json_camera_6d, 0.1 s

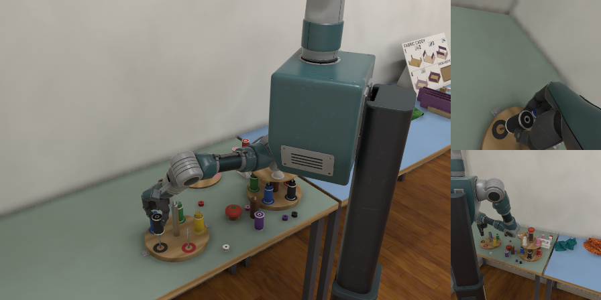R -194 198 1188, 1 87 49, -85 -25 46, 13, tips 15 27 124, 15 66 125, 7 45 63, -10 42 56, -22 42 51. Base. Camera 885, -1 -87 -50
{"arm": {"position": [-0.194, 0.198, 1.188], "rotation": [-0.529, 0.422, -0.736, -0.849, -0.253, 0.464], "gripper": 0.013, "thumb": [0.015, 0.027, 0.124], "index": [0.015, 0.066, 0.125], "middle": [0.007, 0.045, 0.063], "ring": [-0.010, 0.042, 0.056], "little": [-0.022, 0.042, 0.051]}, "base": [0.000, 0.000, 0.000]}

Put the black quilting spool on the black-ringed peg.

{"arm": {"position": [-0.193, 0.226, 1.204], "rotation": [-0.529, 0.422, -0.736, -0.849, -0.253, 0.464], "gripper": 0.000, "thumb": [0.016, 0.040, 0.121], "index": [0.017, 0.053, 0.122], "middle": [0.007, 0.045, 0.063], "ring": [-0.011, 0.042, 0.056], "little": [-0.022, 0.042, 0.051]}, "base": [0.000, 0.000, 0.000]}
